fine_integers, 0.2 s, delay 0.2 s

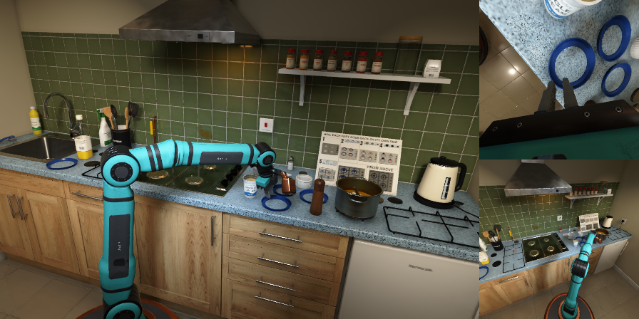R 658 -303 87, 35 0 -94, 94 0 35, 15. Base. Camera -440 -897 720, 77 53 -36, 58 -81 3
65840,-30263,8689,20231,20327,3607,1511,0,0,0

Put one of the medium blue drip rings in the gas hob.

65362,-30377,3855,20331,20222,3716,1511,-1,0,0
